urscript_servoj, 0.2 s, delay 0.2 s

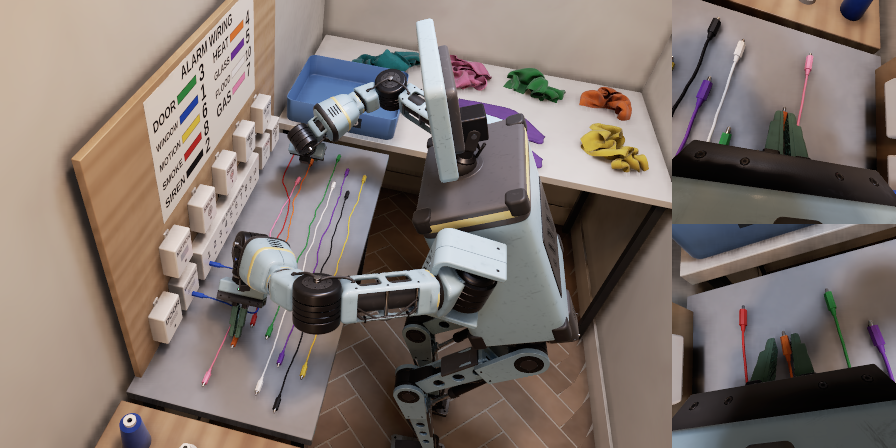R joints 129 38 -118 86 -108 97 -41, 573 -392 835, -1 -64 -77, -100 1 0, 20. L joints -53 147 65 86 73 -102 144, 570 341 836, -1 65 -76, 100 3 0, 4. Torso joints 352. Base. Camera 249 1095 1975, 10 -72 -69, -97 -22 9
servoj([2.2544, 0.6691, -2.0645, 1.5017, -1.8897, 1.6944, -0.7205]) # right
rq_move(208) # right
servoj([-0.9244, 2.5666, 1.1334, 1.5031, 1.2718, -1.7727, 2.5212]) # left
rq_move(245) # left
set_torso([0.352])
set_base([0.000, 0.000, 0.0000])

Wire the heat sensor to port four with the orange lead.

servoj([2.2499, 0.6677, -2.0653, 1.5002, -1.8928, 1.6897, -0.7174]) # right
servoj([-0.9352, 2.5660, 1.1435, 1.4995, 1.2625, -1.7779, 2.5235]) # left
rq_move(210) # left
set_torso([0.351])
set_base([0.000, 0.000, -0.0002])
